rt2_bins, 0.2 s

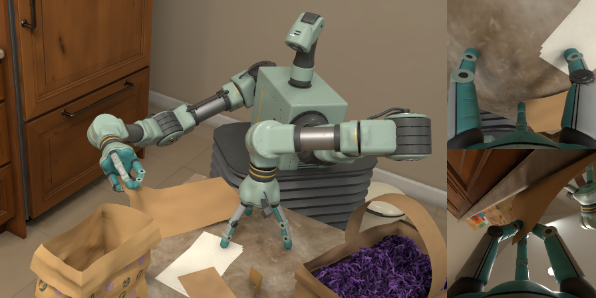R 540 261 960, -16 98 -11, -54 0 84, 0, tips 0 -5 147, 2 5 144, -8 6 147. L 281 423 924, -1 3 -100, 94 34 0, 142, tips 0 82 147, 72 -41 147, -72 -41 146. Camera 708 1364 1711, -29 -82 -49, -96 27 11

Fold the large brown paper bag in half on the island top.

0 120 126 136 131 99 129 171 128 128 128 128 128 128 128 128 128 128 128 128 128 128 128 14 128 128 128 128 128 128 129 128 129
